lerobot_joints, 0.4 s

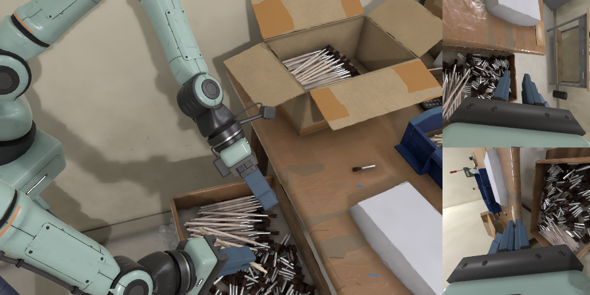R joints -24 50 -15 92 109 35 123, 509 109 837, 47 76 -45, -24 -38 -89, 5. L joints 51 33 53 112 51 -15 135, 496 230 854, 73 -19 -65, 36 -71 61, 28. Torso joints 271. Camera 656 -250 1518, -32 60 -73, 88 48 0
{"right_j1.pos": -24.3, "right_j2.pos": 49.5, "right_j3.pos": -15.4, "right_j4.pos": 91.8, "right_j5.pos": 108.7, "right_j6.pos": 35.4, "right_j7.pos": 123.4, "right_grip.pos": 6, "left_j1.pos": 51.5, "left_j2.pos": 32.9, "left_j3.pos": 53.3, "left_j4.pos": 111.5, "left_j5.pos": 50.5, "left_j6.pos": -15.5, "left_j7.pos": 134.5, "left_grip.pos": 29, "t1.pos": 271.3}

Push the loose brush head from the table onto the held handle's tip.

{"right_j1.pos": -24.7, "right_j2.pos": 49.6, "right_j3.pos": -18.3, "right_j4.pos": 91.7, "right_j5.pos": 106.8, "right_j6.pos": 43.2, "right_j7.pos": 106.8, "right_grip.pos": 0, "left_j1.pos": 42.2, "left_j2.pos": 36.0, "left_j3.pos": 41.6, "left_j4.pos": 102.0, "left_j5.pos": 52.8, "left_j6.pos": -28.6, "left_j7.pos": 126.6, "left_grip.pos": 29, "t1.pos": 271.1}
